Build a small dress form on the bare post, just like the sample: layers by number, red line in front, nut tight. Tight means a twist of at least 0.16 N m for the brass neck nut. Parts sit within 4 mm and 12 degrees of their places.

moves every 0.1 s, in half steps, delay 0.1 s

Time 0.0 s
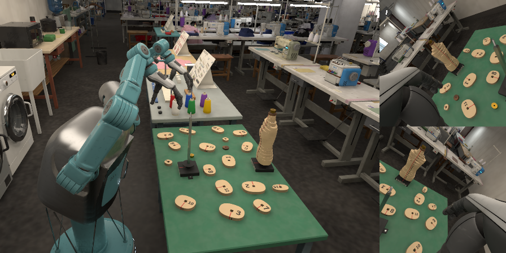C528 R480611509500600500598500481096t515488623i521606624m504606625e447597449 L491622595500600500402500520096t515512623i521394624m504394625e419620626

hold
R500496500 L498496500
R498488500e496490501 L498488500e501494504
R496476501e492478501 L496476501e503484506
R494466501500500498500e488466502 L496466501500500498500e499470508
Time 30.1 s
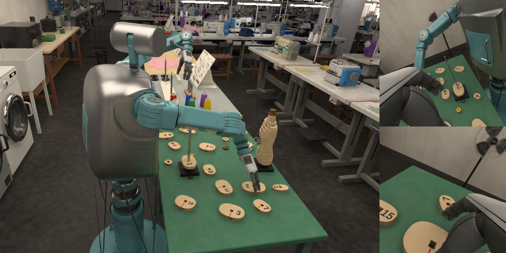C528 R586710509531595501504500400096t515490624i521602625m504604625e542622484 L493614623472595487458500591090t516506625i521401626m504401625e434594647

R496534499t500503501i500499500m500497500e487536504
R500526500t500505501i500497500m500495500e488536500
R500520498t500505501i500498500m500495500e492526499
R500510500i500501499m500496500
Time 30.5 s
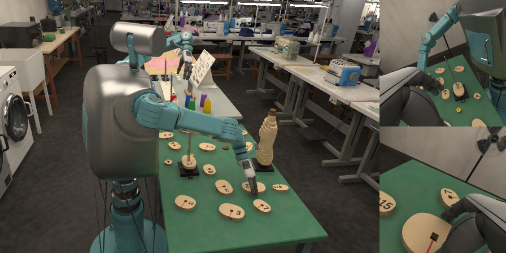C528 R585715509531595501503500400088t515494625i521596627m504600625e539628485 L493614623472595487458500591090t516506625i521401626m504401625e434594647

hold
Ri500504498
Rt500503500i500509498m500494501
hold
Rt500503500
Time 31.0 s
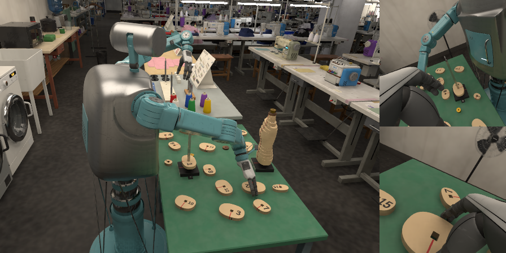C528 R585715509531595501503500400086t515498625i521600626m505597625e539629485 L493614623472595487458500591090t516506625i521401626m504401625e434594647

Rt500503500m500495500
hold
Rt500503500m499495500
Rm499495500
Rt500502499m499495500
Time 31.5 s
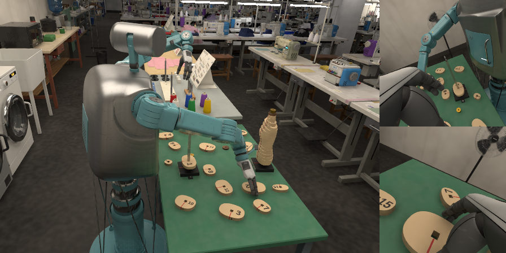C528 R585715509531595501504500400082t515501625i521602625m505594625e539629485 L493614623472595487458500591090t516506625i521401626m504401625e434594647

Rt500502499m500495500
Rt500503500i500499500m500498500
Rt500516501i500490502m500494500
Rt501529499i500482503m500489499
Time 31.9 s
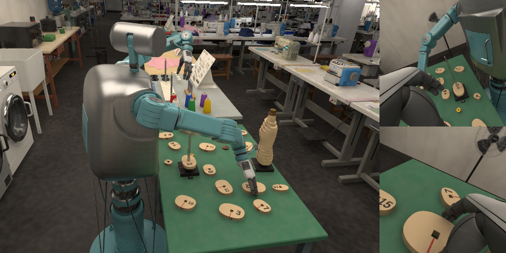C528 R585715509531595501504500400077t516503625i521597627m504593625e539629485 L493614623472595487458500591090t516506625i521401626m504401625e434594647

Rt501532497i500483502m500487499
Rt501532496i500484502m500485499
Rt501533496
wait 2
R500480500
R500456502500498500500
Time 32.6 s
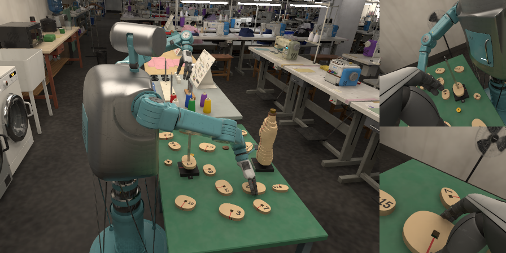C528 R585715509531595501504500400073t515504625i521594628m504592625e540628484 L493614623472595487458500591090t516506625i521401626m504401625e434594647

R500434502500488500500
R494426503500476500500
R489424509500466500500
R484426514500462500500
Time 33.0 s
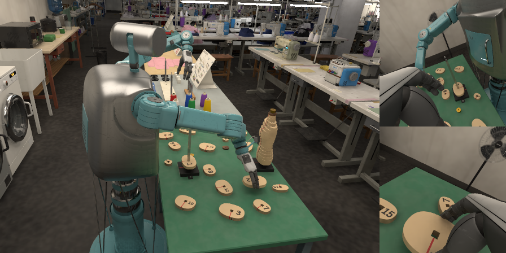C528 R584702510531595505515500401073t515504625i521593628m504592625e545615476 L493614623472595487458500591090t516506625i521401626m504401625e434594647

R479430520500462502500
R475432523500462502500
R470432527500462500500
R468434528500462500500
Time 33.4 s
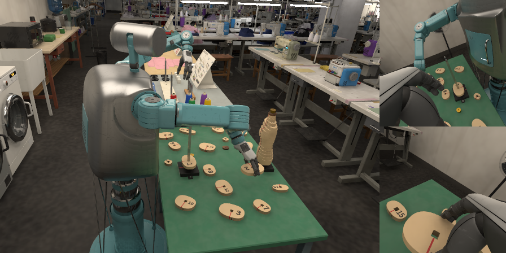C528 R580687514528595513542500409073t515504625i521593628m504592625e547604470 L493614623472595487458500591090t516506625i521401626m504401625e434594647

R468438530500462500500
R468440532500464500500
R465440534500462500500
R463440534498462502500
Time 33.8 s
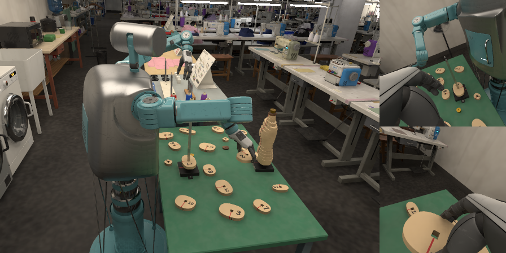C528 R573674521524595521565500424073t515504625i521593628m504592625e547594467 L493614623472595487458500591090t516506625i521401626m504401625e434594647

R463440534500462502500
R465440534500462500500
R465442536500462500500
R463442536500462500500t503533496i499486501
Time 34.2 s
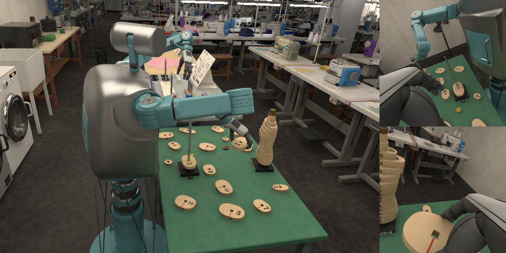C528 R565661528517595526584500445073t515504625i521593628m504592625e545586465 L493614623472595487458500591090t516506625i521401626m504401625e434594647

R463442536500462502500
R463442536500462502500
R465442536500462500500
R465440536500462500500e487462492
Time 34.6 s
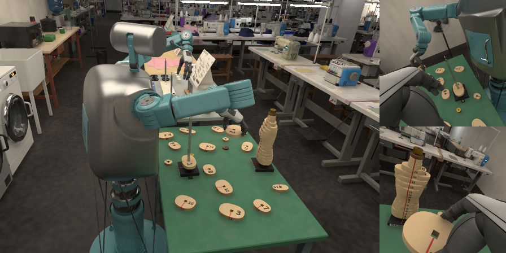C528 R557649536509595529595500470073t516504625i521593628m504591625e544579463 L493614623472595487458500591090t516506625i521401626m504401625e434594647

R465440534500462500500e485460490
R465440534500462500500
R468440532502462502500
R470442530502464502500t500534496
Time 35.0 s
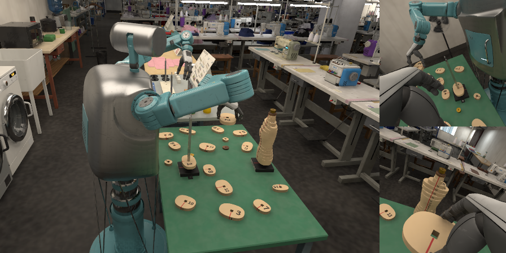C528 R549637543501595530600499497073t517504625i521593628m504591625e541572460 L493614623472595487458500591090t516506625i521401626m504401625e434594647

R475450525500470500500
R481462520500478500500
R488478513500488500500
hold
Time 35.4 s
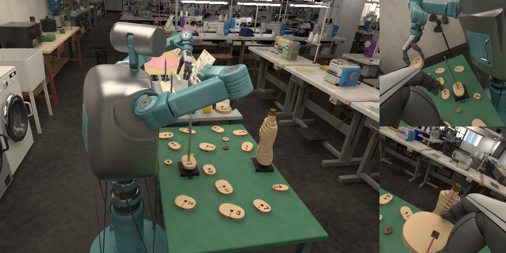C528 R544627548495595530599500517073t516504625i521593628m504591625e539569459 L493614623472595487458500591090t516506625i521401626m504401625e434594647

hold
R500500500502500500500
hold
hold
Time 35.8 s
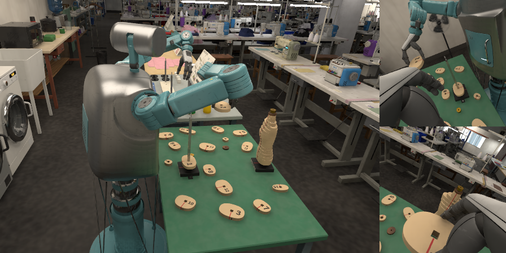C528 R544627549495595531598500518073t515504625i521593628m504591625e539569459 L493614623472595487458500591090t516506625i521401626m504401625e434594647

B497499500
B486496500
B472492500
B459488500
